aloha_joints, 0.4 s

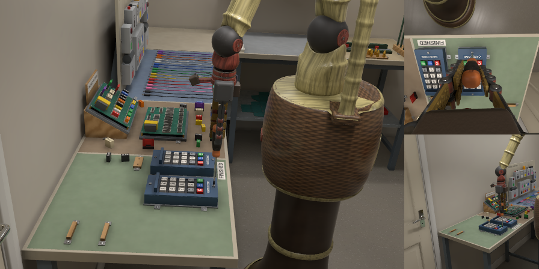R joints -44 3 36 113 -4 28 -141, 343 287 222, 3 -2 -100, -14 99 -2, 31. Torso joints 384. Base. Camera 284 1449 797, 8 -89 -44, -99 -11 5
[-0.764, 0.052, 0.632, 1.964, -0.070, 0.488, -2.456, 0.24, 0.384, 0.000, 0.000, 0.000]

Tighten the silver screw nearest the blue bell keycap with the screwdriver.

[-0.761, 0.060, 0.641, 1.956, -0.070, 0.481, -2.270, 0.17, 0.384, 0.000, 0.000, 0.000]
